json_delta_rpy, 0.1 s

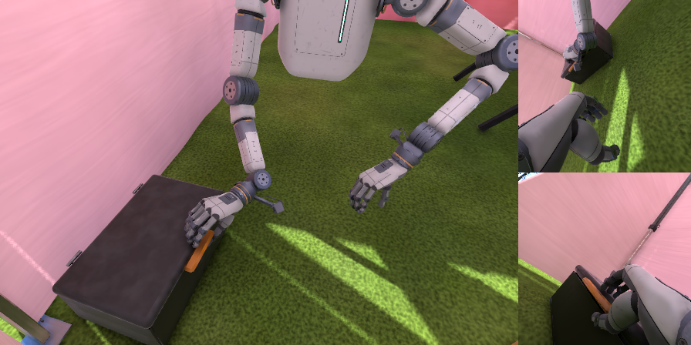R 532 -188 149, 67 -38 -64, 59 -26 77, 43, tips 14 19 125, 21 75 126, 3 78 126, -13 72 122, -28 72 110. L 298 208 158, 25 8 -97, -35 94 -1, 57, tips 15 -10 124, 21 -83 125, 4 -83 126, -12 -83 122, -28 -85 109. Camera 905 53 760, -72 -19 -67, -26 96 1

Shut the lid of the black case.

{"right": {"position": {"x": 0.1, "y": 0.0, "z": -1.0}, "grip": 0.27, "index": {"index_x": 0.0, "index_y": -1.5, "index_z": 0.0}, "ring": {"ring_x": -0.1, "ring_y": 3.4, "ring_z": 0.2}}}
